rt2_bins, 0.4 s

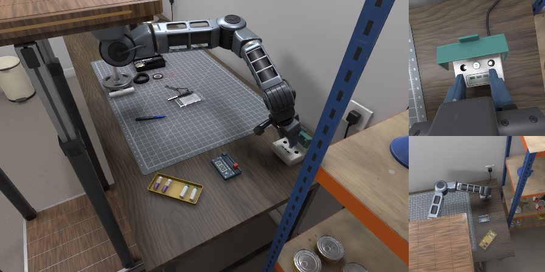R 735 -450 92, 43 1 -90, 1 -100 -1, 41. Camera 157 -899 717, 35 65 -67, 88 -48 0

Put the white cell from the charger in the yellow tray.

0 130 127 123 128 128 128 144
